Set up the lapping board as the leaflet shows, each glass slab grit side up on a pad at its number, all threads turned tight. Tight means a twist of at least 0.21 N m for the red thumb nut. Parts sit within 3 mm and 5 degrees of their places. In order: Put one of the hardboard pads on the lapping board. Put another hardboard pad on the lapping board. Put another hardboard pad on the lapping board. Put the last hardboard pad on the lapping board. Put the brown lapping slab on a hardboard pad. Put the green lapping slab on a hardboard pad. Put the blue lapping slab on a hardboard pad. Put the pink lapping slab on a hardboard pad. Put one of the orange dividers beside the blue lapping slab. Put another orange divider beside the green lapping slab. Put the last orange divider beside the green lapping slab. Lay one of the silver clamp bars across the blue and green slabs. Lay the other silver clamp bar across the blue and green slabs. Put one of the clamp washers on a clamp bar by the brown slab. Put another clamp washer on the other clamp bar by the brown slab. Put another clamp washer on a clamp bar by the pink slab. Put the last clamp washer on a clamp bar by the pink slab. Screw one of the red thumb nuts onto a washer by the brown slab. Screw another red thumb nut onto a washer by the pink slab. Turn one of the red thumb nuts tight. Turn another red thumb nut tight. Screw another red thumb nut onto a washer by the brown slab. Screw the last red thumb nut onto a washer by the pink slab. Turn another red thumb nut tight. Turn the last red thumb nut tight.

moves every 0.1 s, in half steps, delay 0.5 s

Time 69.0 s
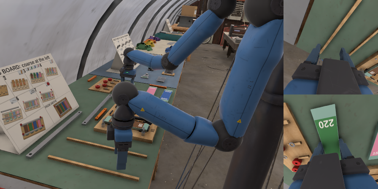C522 R492630590500600500597500477053e549566533 L495619395499600500482500598066e572583388

R511490378502448501500
R512498376500448500500
R512500379500448500500
R512500379502448501500
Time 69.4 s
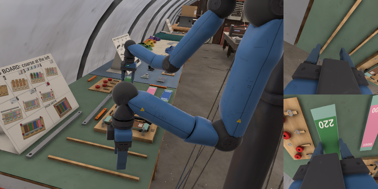C522 R493617580499600500600501491053e553572525 L495619395499600500482500598066e572583388

R512500376501448503500
R513500374499446502500
R512498376499446502500
R512498376501446503500
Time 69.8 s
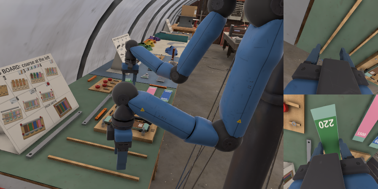C522 R496615554498600501596501529053e562579510 L495619395499600500482500598066e572583388

R512498376501448503500
R512498376499448502500
R511500381498448499500
R511508394498454499500
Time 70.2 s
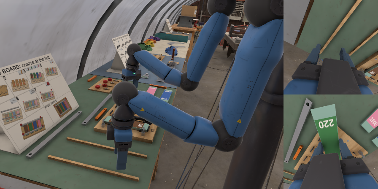C522 R498615527496600502577502564053e573582500 L495619395499600500482500598066e572583388

R508516415499464497500
R508522449498478495500
R504524480498490495500
R501522494500498496500
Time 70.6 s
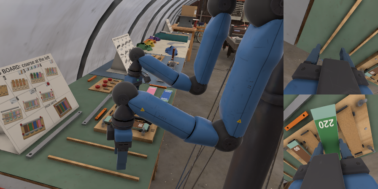C522 R501615501494600501546502589053e579583496 L495619395499600500482500598066e572583388

R501518498
R500514500499500497500
R502512501500500496500
hold
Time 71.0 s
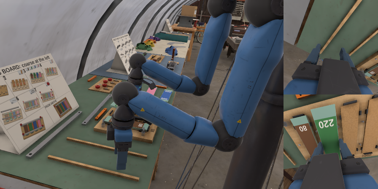C522 R503619486497600499525501597053e580583495 L495619395499600500482500598066e572583388

R500500500
hold
hold
hold
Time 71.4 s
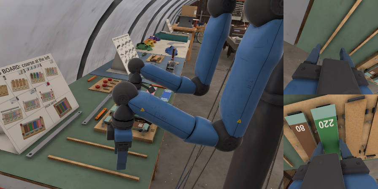C522 R503623485500600499525501597053e580583495 L495619395499600500482500598066e572583388

R501500498
R501504498
R500506500
R500508500
R500506500
R500498500
